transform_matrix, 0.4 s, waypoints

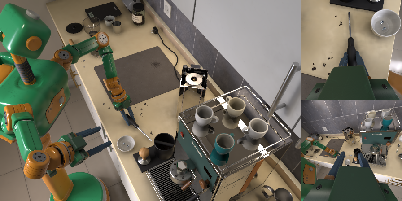R 422 -158 485, 31 80 -51, 81 -51 -30, 44. L 342 223 15, 41 -20 -89, -45 -89 0, 23. Camera 716 -569 1262, -20 59 -78, 95 32 0
right matrix: 0.504 0.806 0.310 0.422 0.319 -0.507 0.800 -0.158 0.802 -0.304 -0.513 0.485; gripper: 0.044
left matrix: 0.793 -0.452 0.409 0.342 -0.404 -0.892 -0.204 0.223 0.457 -0.004 -0.890 0.015; gripper: 0.023

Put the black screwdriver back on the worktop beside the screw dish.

right matrix: 0.499 0.808 0.312 0.421 0.319 -0.506 0.801 -0.158 0.806 -0.301 -0.511 0.486
left matrix: 0.792 -0.452 0.411 0.342 -0.404 -0.892 -0.202 0.223 0.458 -0.006 -0.889 0.014; gripper: 0.042
